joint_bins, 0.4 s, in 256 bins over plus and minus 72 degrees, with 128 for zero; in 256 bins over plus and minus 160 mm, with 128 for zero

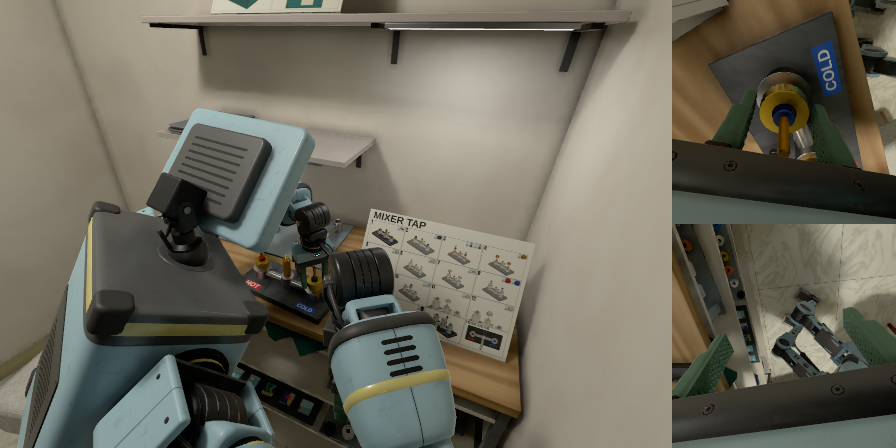R joints 156 72 -81 134 -52 110 -59, 299 -301 218, 0 0 -100, -77 -63 0, 110. L joints 135 27 -93 111 -78 88 166, 442 73 84, 0 0 -100, -99 13 0, 53. Torso joints 332. Base. Camera 99 -544 687, 48 72 -51, 83 -55 1

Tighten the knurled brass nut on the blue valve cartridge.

128 128 128 128 128 128 128 255 128 128 128 128 128 128 127 88 128 128 128 128
